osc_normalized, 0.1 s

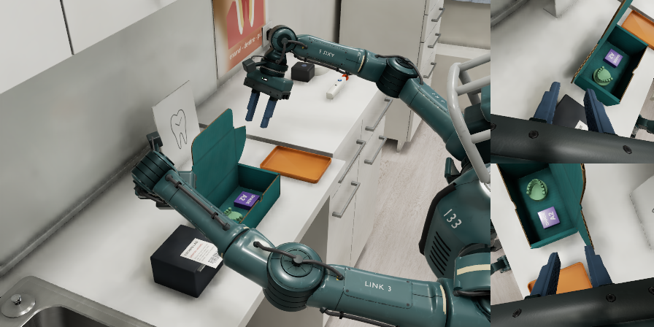R 594 -276 183, 22 34 -91, 94 -31 11, 36. L 664 59 174, 19 -65 -73, -96 -29 0, 36. Base. Camera 189 895 867, 30 -78 -55, -94 -33 -4

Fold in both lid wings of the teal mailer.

[0.054, -0.043, 0.004, 0.053, 0.033, -0.127, 0.35, 0.000, 0.000, 0.000, 0.000, 0.000, 0.000, 0.35, 0.000, 0.000, 0.000]
